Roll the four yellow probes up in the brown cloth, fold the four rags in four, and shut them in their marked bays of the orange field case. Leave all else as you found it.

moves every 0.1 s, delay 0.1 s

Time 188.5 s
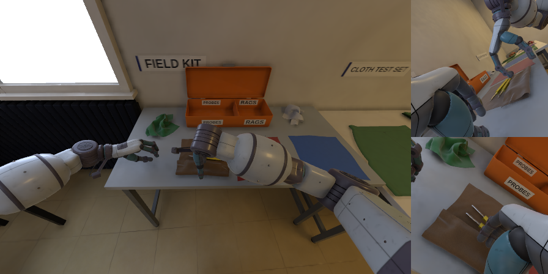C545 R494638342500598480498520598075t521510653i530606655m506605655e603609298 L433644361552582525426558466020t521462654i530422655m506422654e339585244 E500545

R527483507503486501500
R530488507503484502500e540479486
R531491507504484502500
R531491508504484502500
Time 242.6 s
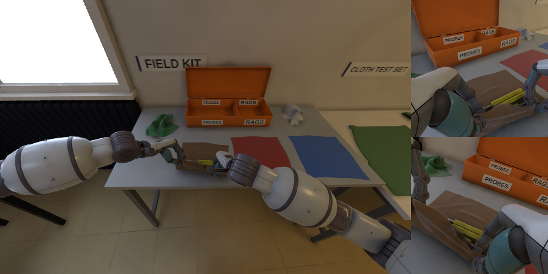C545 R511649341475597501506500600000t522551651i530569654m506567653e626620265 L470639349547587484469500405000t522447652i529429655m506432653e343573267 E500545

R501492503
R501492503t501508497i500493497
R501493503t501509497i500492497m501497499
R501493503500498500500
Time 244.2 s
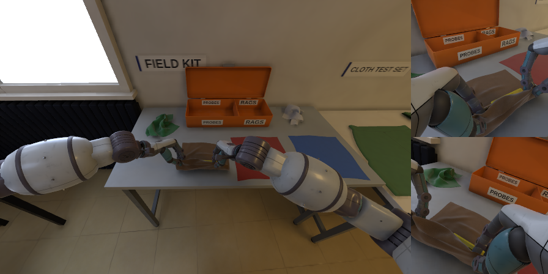C545 R512639347473596498491500600000t522551652i530569654m506567653e630613269 L470639349547587484469500405000t522447652i529429655m506432653e343573267 E500545

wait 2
R500499501499500500500 L500499501499500500500
R500499501498500500500 L500499502497500500500
R500498503496500500500 L500498503495500500500
R501497504494500500500 L500498503494500500500
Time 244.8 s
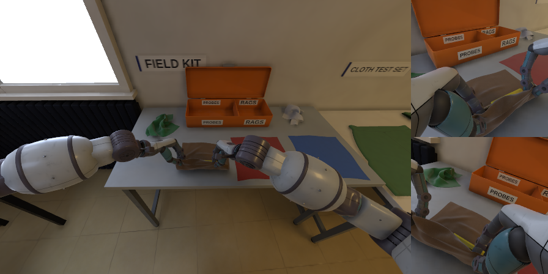C545 R512639347473596496491501600000t522551652i530569654m506567653e630613270 L470639350547586483469498405000t522447652i529429655m506432653e343572268 E500545

R501495506493500500500 L500496504493500500500
R501495506492500500500 L500495505491500500500e505493512
R500495506491500500500 L500494505490500500500i500510497e505493513
R501494507491500500500 L500494506490500500500e506494513
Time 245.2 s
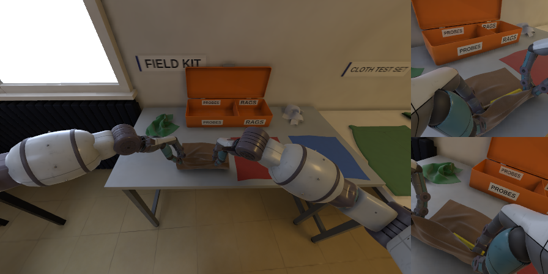C545 R512638348473595487491511599000t522551652i530569654m506567653e628611274 L470638351548584474469488406000t522447652i529429655m506432653e345571271 E500545

R501495507491500500500 L500496504490500501500
R501494507491500500500 L500495506490500500500m500502500
R500496506490500500500 L500498505489500500500
R500497507489500500500 L500498507489500500500i500510496
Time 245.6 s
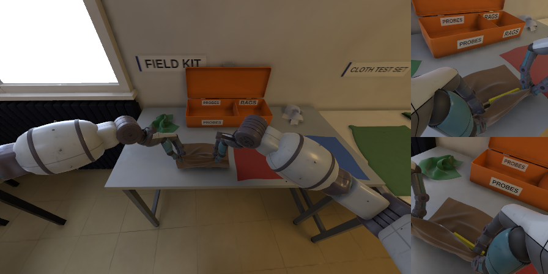C545 R512635351473593475491523597000t522551652i530569654m506567653e626610279 L470635352547580463469475408000t522447652i530429655m506433653e347569276 E500545

R500498509488500500500 L500498507490501500500t501490497m500501499
R501499509488500500500 L500499507490501500500
R501499508489500500500 L500500506489500501500
R501499508489500500500e491494515 L500499507489500501500
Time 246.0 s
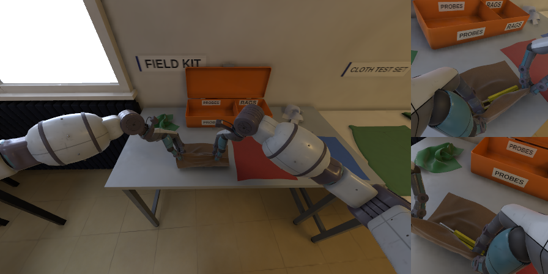C545 R512634353473588460491539592000t522551652i530569654m506566653e621608285 L470635354548573451469462413000t522447652i531429655m506433653e350570281 E500545

R500499508489500500500 L500499507489500500500
R500498508489500499500 L500499507490500500500
R500499507490500499500 L499499506491500500500
R500499506492500500500 L500499504492500500500
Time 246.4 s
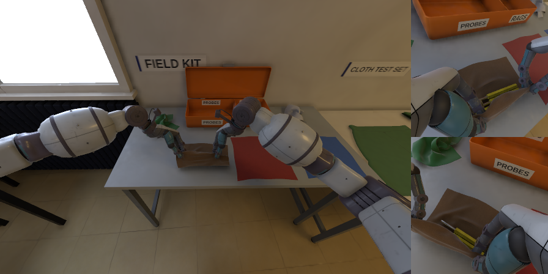C545 R512634355473580447491553584000t522551652i530569654m506566653e617606291 L470634357547565440469449420000t522447652i531429655m506433653e355571286 E500545

R501500504494500500500 L500500503494500500500
R501499503496500500500 L500500502496500501500
hold
hold
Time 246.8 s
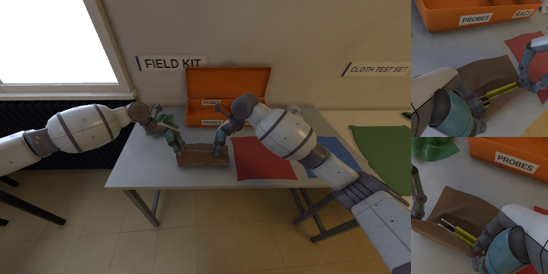C545 R513633357473575439491561579000t522551652i530569654m506566653e614605294 L470633358547559435469442425000t522447652i531429655m506433653e357572289 E500545

hold
hold
R500500500501501500500 L500500501502500500500
R500499500503501500500 L500499501504500500500
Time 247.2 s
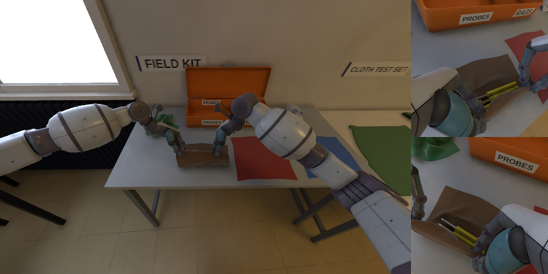C545 R513633357473575440491561579000t522551652i530569654m506566653e614605294 L470633358547559435470442425000t522447652i531429655m506433653e357572289 E500545

R500498500506500500500 L500498501506500500500e495495496
R500497501509500500500 L500497500508500499500
R500496501511500500500 L500496501511500499500
R501496501513500500500 L500496501513500500500
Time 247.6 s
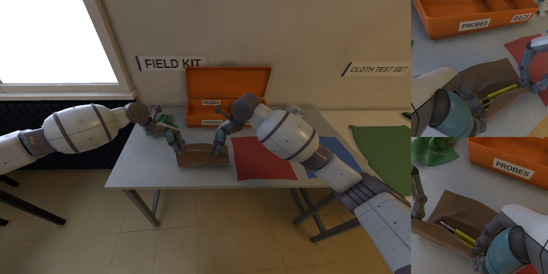C545 R512633358473580447491553584000t522551652i530569654m506566653e616606292 L470633359547565440469449420000t522447652i531429655m506433653e356570288 E500545

R500496501514500500500 L500496502514500500500
R500497500514500500500 L501497501514500500500
R500497500513500500500 L500497502514500499500
R500496501514500500500 L500497502514500499500
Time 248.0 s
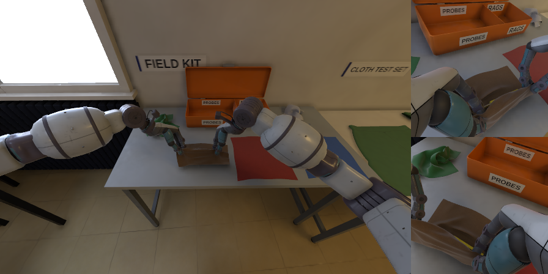C545 R513631359473589463492536593000t522551652i530569654m506566653e620606289 L470632360547575454469465411000t522447652i531429655m506433653e352570284 E500545

R500497501514500500500 L500497501513500500500
R500497500514500500500 L500497501513499500500e492496490
R500497500513500500500 L500497501514499500500
R500497501513500500500 L499498502514500500500
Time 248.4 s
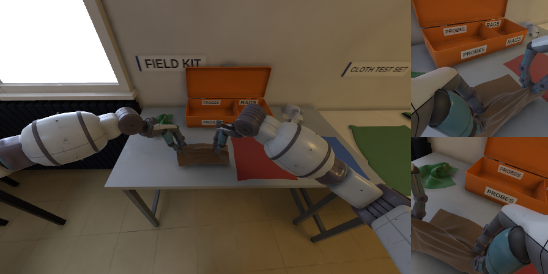C545 R512630360473594481492517598000t522551652i530569654m506566653e623607284 L470631361547583469469483406000t522447652i531429655m506433653e349569279 E500545

R500499501514500500500 L500498502514500499500
R500499501514500500500e509502486 L500499502514500499500
R500500500514500500500 L500499501514500500500
R500499501514500500500 L500499502514500500500
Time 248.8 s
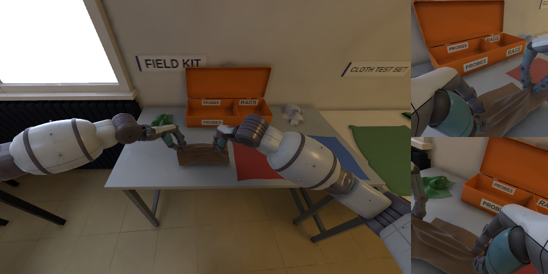C545 R513630361473596500492498600000t522551652i530569654m506566653e627609279 L470630363547587486469502405000t522447652i531429655m506433653e346570275 E500545

R500501500514500500500 L500501502513500500500
R500501501514500500500 L500500502514500499500
R500501501514500500500 L500499502514500499500
R500501502514500500500 L500501502514500500500
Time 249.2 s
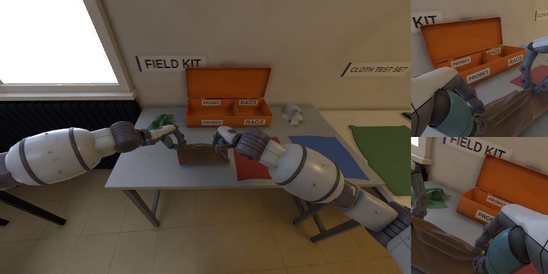C545 R513630363474595519492479597000t522551652i530569654m506566653e629611273 L470630364548588503469520407000t522447652i531429655m506433653e344572270 E500545

R499501501514499500500 L500500502514499500500
R500502501514500500500e503509484 L500501502514499500500
R500502501514500501500 L500501502514500499500
R500502501513500501500 L500501503514500499500
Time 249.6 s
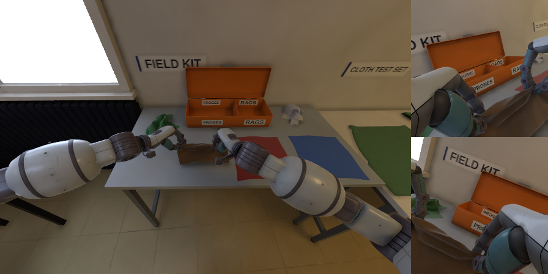C545 R513630364474589537492460591000t522551652i530569654m506566653e630615266 L470630366547586520469538413000t522447652i531429655m506433653e344579265 E500545

R500502502512500500500 L500501503512500500500
R499501501511500500500 L500501502510500500500
R500501501508500500500 L500501502508500500500
R500501501505500500500 L500501501506499499500
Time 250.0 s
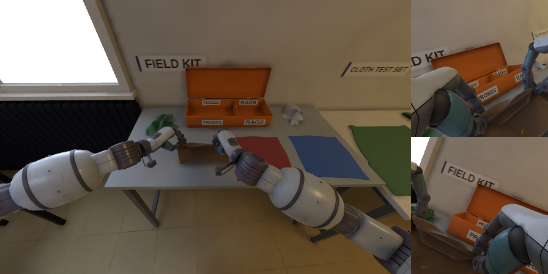C545 R513630365473582550491446584000t522551652i530569654m506566653e630619260 L470630367547581533469551420000t522447652i531429655m506433653e345587259 E500545

R500501501503500500500
R500501500 L500501500501500500500
hold
hold
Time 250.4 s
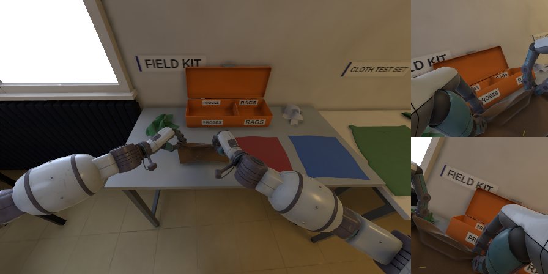C545 R513630366473580553491443582000t522551652i530569654m506566653e629621258 L470630368548580537469554422000t522447652i531429655m506433653e345591257 E500545

hold
hold
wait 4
R500501501 L500501501
R500502503 L500502502
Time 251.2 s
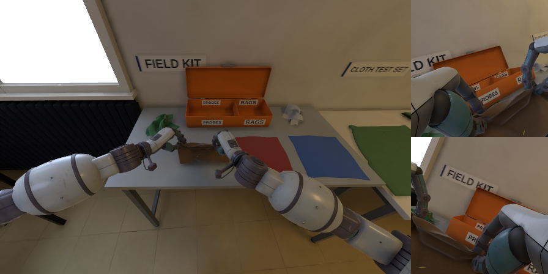C545 R513630366473580553491443582000t522551652i530569654m506566653e629621258 L470630368548580537469554422000t522447652i531429655m506433653e345591257 E500545

R500503504 L501504504
R500504504 L500504504e502500504
R500504504 L500505504e501500503
R500504504 L500504504
